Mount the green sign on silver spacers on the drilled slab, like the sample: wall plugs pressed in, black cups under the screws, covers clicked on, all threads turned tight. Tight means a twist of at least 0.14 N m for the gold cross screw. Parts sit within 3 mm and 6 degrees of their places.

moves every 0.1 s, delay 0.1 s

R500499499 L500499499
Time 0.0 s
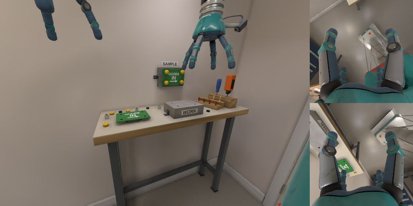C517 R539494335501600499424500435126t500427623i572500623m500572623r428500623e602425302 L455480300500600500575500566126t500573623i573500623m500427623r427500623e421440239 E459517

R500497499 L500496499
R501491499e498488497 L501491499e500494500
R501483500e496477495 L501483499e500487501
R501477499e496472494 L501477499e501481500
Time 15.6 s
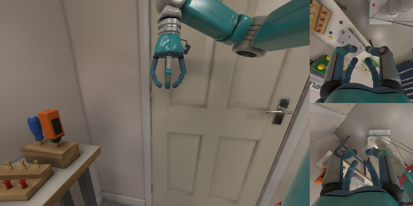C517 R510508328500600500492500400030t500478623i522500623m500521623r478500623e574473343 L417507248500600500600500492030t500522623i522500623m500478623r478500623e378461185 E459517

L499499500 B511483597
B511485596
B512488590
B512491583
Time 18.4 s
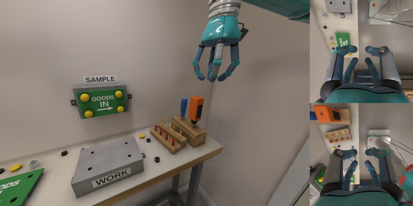C521 R545506318500600500458500409030t500478623i522500623m500521623r478500623e613471306 L430506276500600500591500458030t500522623i522500623m500478623r478500623e372460234 E479521

E567514
hold
hold
hold
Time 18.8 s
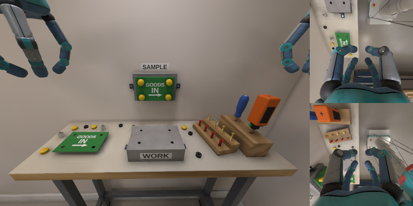C525 R573504298500600500430500429030t500478623i522500623m500521623r478500623e634470262 L451504297500600500571500430030t500522623i522500623m500478623r478500623e382458277 E499525

hold
hold
hold
R499495501t500501500i499500500m500499500r501500500
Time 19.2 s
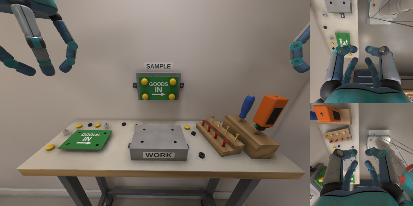C525 R575504296500600500429500430030t500478623i522500623m500521623r478500623e634470260 L452504298500600500570500429030t500522623i522500623m500478623r478500623e383458279 E500525

R499493503500499500500t500503499i495500498m500495498r505500498e498492502
R498500506t500515494i479500490m500479490r521500490e498492502
R497511509500499500500t500503499i495500498m500496498r505500498e496501505
R495524514500498500500t500512494i483500491m500483491r517500491e495513508 Le500500500
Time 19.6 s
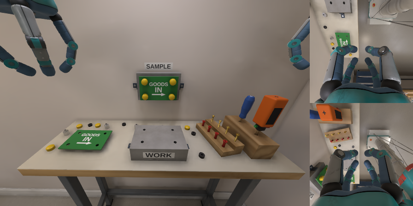C525 R574504298500600500429500429019t500483621i515500621m500515620r485500621e634467261 L452504298500600500570500429030t500522623i522500623m500478623r478500623e383458279 E500525

R494534518500497500500t500494503i509500505m500509505r491500505
R494540520501497500500
R493543521501496500500
R493544522501496500500t500497502
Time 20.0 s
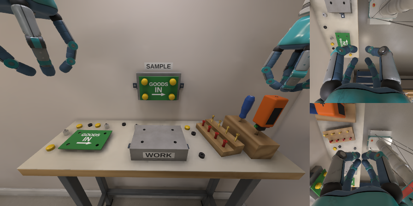C525 R572518306500600500432500427016t500485621i513500621m500513621r487500621e631475265 L452504298500600500570500429030t500522623i522500623m500478623r478500623e383458279 E500525

R493543522501497500500
R493543521500497500500
R493543520500496500500
R495542517501496500500
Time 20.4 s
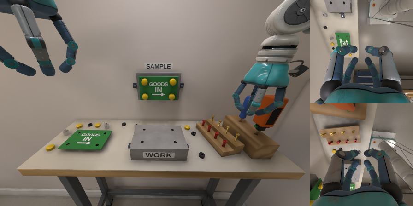C525 R569538315500600499436500423023t500481623i518500623m500518623r482500623e625486270 L452504298500600500570500429030t500522623i522500623m500478623r478500623e383458279 E500525

R496541512501497500500
R498540506501497500500
R499538501501497500500
R500531499
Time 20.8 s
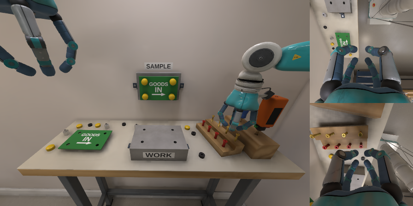C525 R567557321500600500441500420023t500481623i518500623m500518623r482500623e620496272 L452504298500600500570500429030t500522623i522500623m500478623r478500623e383458279 E500525

R500522499
R500511499
hold
hold
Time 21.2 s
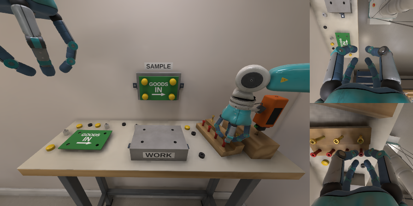C525 R567568321500600500442500419023t500482623i518500623m500518623r482500623e618501271 L452504298500600500570500429030t500522623i522500623m500478623r478500623e383458279 E500525

hold
hold
hold
hold
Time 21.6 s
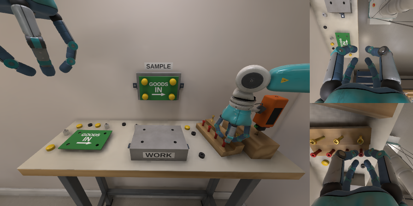C525 R567568321500600500442500419023t500482623i518500623m500518623r482500623e618501271 L452504298500600500570500429030t500522623i522500623m500478623r478500623e383458279 E500525

R499503500
R497508500
R498511499500499500500
R499511499t500504500i497500501m500497501r503500501
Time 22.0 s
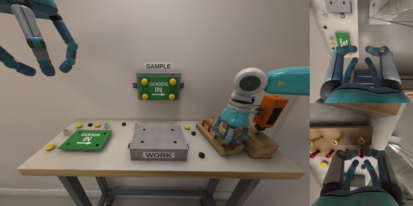C525 R566570321500600501442500419023t500482623i518500623m500518623r482500623e617502271 L452504298500600500570500429030t500522623i522500623m500478623r478500623e383458279 E500525

R500509499t500505500i491500501m500491501r509500501
R500507499t500505500i495500500m500495500r505500500
R500503499t500505500i493500499m500494499r507500499
Ri497500499r503500499
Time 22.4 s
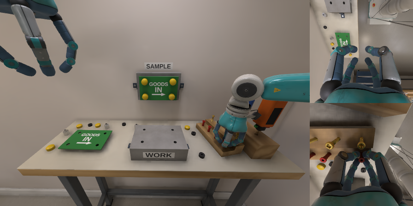C525 R566574321500600500442500418013t500486623i513500624m500513624r487500624e616504271 L452504298500600500570500429030t500522623i522500623m500478623r478500623e383458279 E500525

Rt500503498i493500497m500493497r507500497
Rt500506496i489500494m500489494r511500494
Rt500508495i486500492m500487493r514500492
R500497499i487500493r513500493
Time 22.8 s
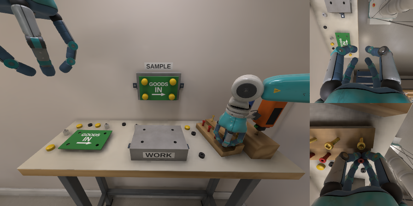C525 R566574321500600500442500418006t500489622i509500622m500508622r491500622e616504271 L452504298500600500570500429030t500522623i522500623m500478623r478500623e383458279 E500525

R500491499i488500494m500490495r512500494
R500483499
R500474499
R499470499499500500500
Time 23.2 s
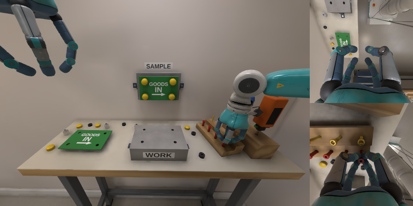C525 R566570321500600501442501418005t500490622i509500622m500508622r491500622e617502271 L452504298500600500570500429030t500522623i522500623m500478623r478500623e383458279 E500525

R494472500499501500500
R489477501
R479481503500502500500
R469483505
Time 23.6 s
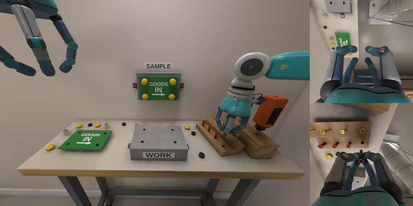C525 R563559322500600500441500419005t500490622i509500623m500508622r491500623e617498273 L452504298500600500570500429030t500522623i522500623m500478623r478500623e383458279 E500525

R460486507500502500500
R454489507500503500500
R450490508500503500500
R450491508500503500500t500506497i488499493r512499493
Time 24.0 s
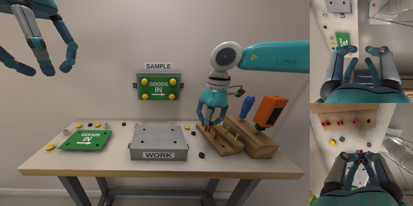C525 R544554325500600500438500422005t500490622i509500623m500508622r491500623e605497282 L452504298500600500570500429030t500522623i522500623m500478623r478500623e383458279 E500525

R450491508501503500500
R451491508501503500500
R451491508500503500500
R450491508500503501500
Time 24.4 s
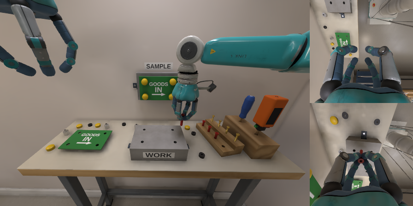C525 R525551329500600500435500424005t500490622i509500622m500508622r491500622e586496290 L452504298500600500570500429030t500522623i522500623m500478623r478500623e383458279 E500525

R450491508501503501500i488499493r512499493
R452492507501503500500i488499493r512499493
R455494507501503500500i488499493r512499493
R461498506i488498493r512498493
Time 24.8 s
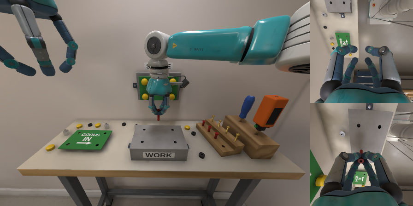C525 R503548333500600500431500427005t500490622i509500622m500508622r491500622e563492292 L452504298500600500570500429030t500522623i522500623m500478623r478500623e383458279 E500525

R471505504500502500500i488498493r512498493
R482510503t500506497i488498493r512498493
R490514502i488498493r512498493
R496517501501501500500i488498493r512498493
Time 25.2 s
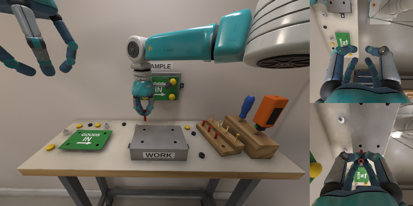C525 R490551335500600499430500429005t500490622i509500622m500508622r491500622e546490290 L452504298500600500570500429030t500522623i522500623m500478623r478500623e383458279 E500525

R499513500i488498493r512498493
R500507499i488498493r512498493
R500504499i488498493r513498493
R500503499i488498493r513498493
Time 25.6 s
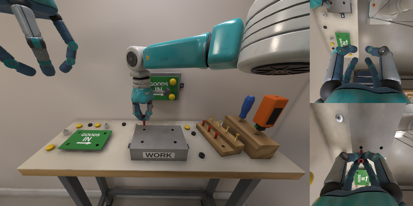C525 R489556336500600500429500430005t500490622i509500622m500508622r491500622e543492288 L452504298500600500570500429030t500522623i522500623m500478623r478500623e383458279 E500525

R500501499i488498493r513498493
Ri488498493r513498493
Ri488498493r513498493
Ri488498493r513498493
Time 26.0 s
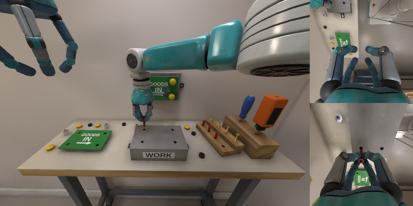C525 R489557336500600500429500430005t500490622i509500622m500508622r491500623e542493288 L452504298500600500570500429030t500522623i522500623m500478623r478500623e383458279 E500525

Ri488498493r513498493
Ri488497493r513497493
Ri488497493r513497492
Ri487497493r513497492
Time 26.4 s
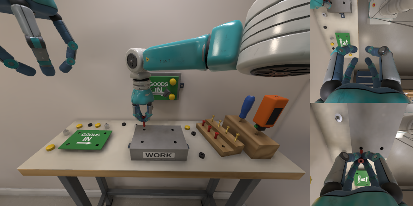C525 R489557336500600500429500430005t500490622i509500622m500508622r491500623e542493288 L452504298500600500570500429030t500522623i522500623m500478623r478500623e383458279 E500525

R500500499i487497493r513497492
R500505499501500501500i487497493r513497493
R499510499i487497493r513497493
R500511500i487497493r513497493
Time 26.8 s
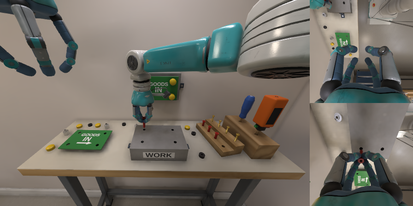C525 R489559336500600501429500430005t500490622i509500623m500508622r491500622e543493288 L452504298500600500570500429030t500522623i522500623m500478623r478500623e383458279 E500525

R500509500i487497492r513497492
R500508500i487497492m500491495r513497492
R500508499i487497492r513497492
R500509499i487497493r513497492
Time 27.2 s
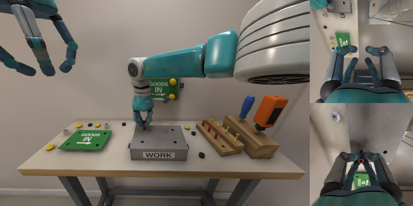C525 R489564336499600501429500430005t500490622i509500622m500508622r491500622e540495286 L452504298500600500570500429030t500522623i522500623m500478623r478500623e383458279 E500525

R500508499500503501500i487497493r513497492
R500505499500520501500i487497493r513497492
R501503499500539500500i487497493r513497493
R500503499500547500500i487497493r513497493
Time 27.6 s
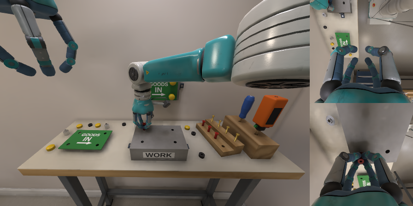C525 R489566336499600501416500446005t500490622i509500622m500508622r491500622e539497285 L452504298500600500570500429030t500522623i522500623m500478623r478500623e383458279 E500525

R500502499500549500500i487497493r513497493
R501502499500549501500i487497492r513497492
R501503499500543501500i487497492r513497492
R501503499499509500500i487497493r513497493
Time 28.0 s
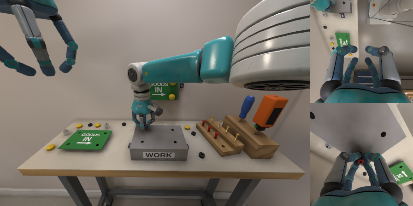C525 R489567336500600502401500514005t500490622i508500622m500508622r491500622e538497285 L452504298500600500570500429030t500522623i522500623m500478623r478500623e383458279 E500525

R501503499499472499500t500505497i488497493m500492496r513497493
R501504499500455499500t500506497i488497493r513497493
R501504498500452500500i488497493r513497493
R501504498500451500500i488496493r513497492
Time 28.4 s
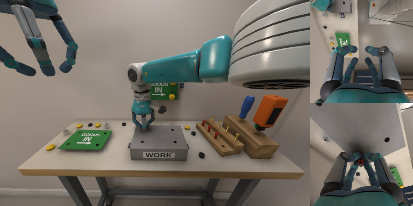C525 R488567336500600502403500475005t500490622i508500622m500508622r491500622e537497285 L452504298500600500570500429030t500522623i522500623m500478623r478500623e383458279 E500525

R501503499500455499500i488496493r513496492
R501501499500472499500i488496493r514496492
R500500499500489500500i488496493r513496493
Ri488496493r513496493
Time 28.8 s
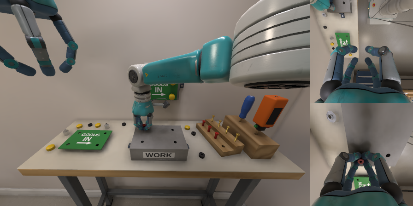C525 R489568336499600501428500430005t500490622i509500622m500508622r491500622e538497285 L452504298500600500570500429030t500522623i522500623m500478623r478500623e383458279 E500525

Ri488496493r513496493
Rt500505498i491497495m500494497r510497495
R501499499t500502499i497499498m500498499r504499498
R501498499t500499500i501500500m500501500r499500500
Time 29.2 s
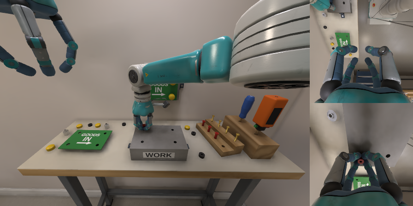C525 R488568336499600501429500429005t500490622i509500622m500508622r491500622e538497285 L452504298500600500570500429030t500522623i522500623m500478623r478500623e383458279 E500525

R501498499t500498500i502500500m500502500r498500500
R500497499t500497500i503500500m500503500r497500500
R500497499t500496500i504500500m500504500r496500500
R500495499t500495500i507500500m500507500r493500500
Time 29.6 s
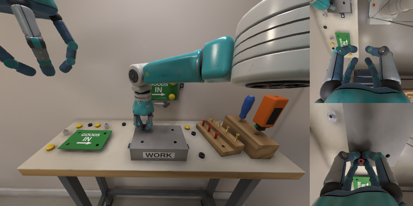C525 R489568336499600501429500430011t500487622i512500622m500511622r488500622e539497285 L452504298500600500570500429030t500522623i522500623m500478623r478500623e383458279 E500525

R500491499i506500501m500507501
R500488499t500497501
R501486499r498500501
R501487499
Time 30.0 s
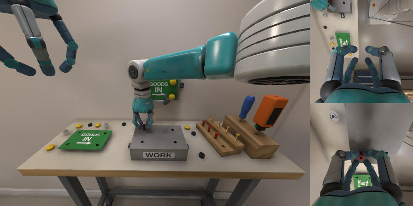C525 R489564336499600501429500430022t500482623i518500623m500517623r482500622e540496286 L452504298500600500570500429030t500522623i522500623m500478623r478500623e383458279 E500525

R500491499i501500500
Rm500501500e500494503
hold
Re499491503
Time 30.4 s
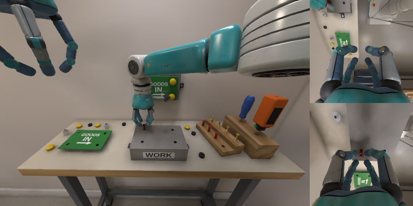C525 R489561336499600501429500429024t500482623i518500623m500518623r482500623e542493288 L452504298500600500570500429030t500522623i522500623m500478623r478500623e383458279 E500525

Rt500506500i495500500m500495500r505500500
R500497500m500495500
Rt500506500r506500500
Rt500506500i495500500m500495500r506500500
